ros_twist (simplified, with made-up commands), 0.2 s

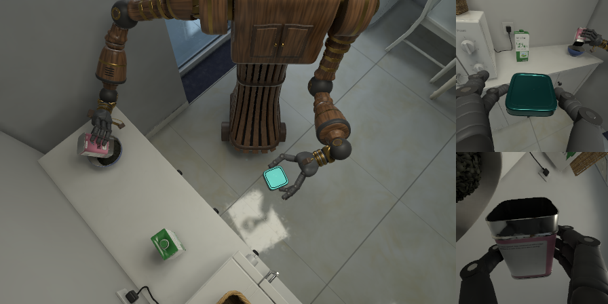R 429 -697 165, 99 -4 14, -7 70 71, 68, tips 0 -49 145, 23 36 147, 0 37 147, -23 37 147. L 568 12 215, 34 -87 -35, -93 -37 0, 74, tips 0 46 145, 23 -77 145, 0 -46 146, -23 -77 145. Camera 828 -161 1249, -32 -1 -95, -1 100 0

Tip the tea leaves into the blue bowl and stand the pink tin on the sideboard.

right_twist: {linear: {x: 0.067, y: 0.047, z: 0.009}, angular: {x: 0.66, y: 0.09, z: 0.22}}
right_gripper: {position: 0.052}
right_thumb: {thumb_x: 0.000, thumb_y: 0.000, thumb_z: 0.000}
right_index: {index_x: 0.000, index_y: 0.000, index_z: 0.000}
right_middle: {middle_x: 0.000, middle_y: 0.000, middle_z: 0.000}
right_ring: {ring_x: 0.000, ring_y: 0.000, ring_z: 0.000}
left_twist: {linear: {x: 0.001, y: 0.001, z: 0.000}, angular: {x: 0.00, y: 0.00, z: 0.00}}
left_gripper: {position: 0.059}
left_thumb: {thumb_x: 0.000, thumb_y: 0.000, thumb_z: 0.000}
left_index: {index_x: 0.000, index_y: 0.000, index_z: 0.000}
left_middle: {middle_x: 0.000, middle_y: 0.000, middle_z: 0.000}
left_ring: {ring_x: 0.000, ring_y: 0.000, ring_z: 0.000}
